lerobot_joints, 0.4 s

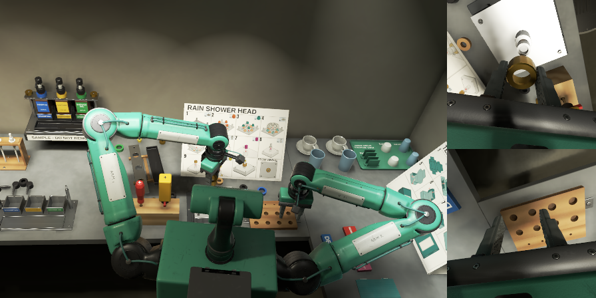R joints 137 63 -112 140 -62 88 -107, 342 -252 115, 1 0 -100, 0 100 0, 50. L joints 133 23 -107 113 128 -78 143, 430 36 164, -1 1 -100, -89 46 1, 39. Torso joints 476. Base. Camera -611 53 1306, 73 -3 -69, 5 -99 9
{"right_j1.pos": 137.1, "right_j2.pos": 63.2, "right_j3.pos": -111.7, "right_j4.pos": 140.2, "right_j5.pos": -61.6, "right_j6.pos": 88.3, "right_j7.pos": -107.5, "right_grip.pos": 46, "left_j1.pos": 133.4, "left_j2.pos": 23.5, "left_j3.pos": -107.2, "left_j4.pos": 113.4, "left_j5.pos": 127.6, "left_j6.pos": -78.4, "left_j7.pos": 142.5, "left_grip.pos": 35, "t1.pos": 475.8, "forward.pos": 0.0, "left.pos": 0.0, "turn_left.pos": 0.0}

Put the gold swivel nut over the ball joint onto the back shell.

{"right_j1.pos": 137.1, "right_j2.pos": 63.2, "right_j3.pos": -111.7, "right_j4.pos": 140.3, "right_j5.pos": -61.6, "right_j6.pos": 88.3, "right_j7.pos": -107.4, "right_grip.pos": 46, "left_j1.pos": 133.0, "left_j2.pos": 20.8, "left_j3.pos": -107.5, "left_j4.pos": 113.8, "left_j5.pos": 127.5, "left_j6.pos": -76.0, "left_j7.pos": 147.7, "left_grip.pos": 0, "t1.pos": 475.9, "forward.pos": 0.0, "left.pos": 0.0, "turn_left.pos": 0.0}
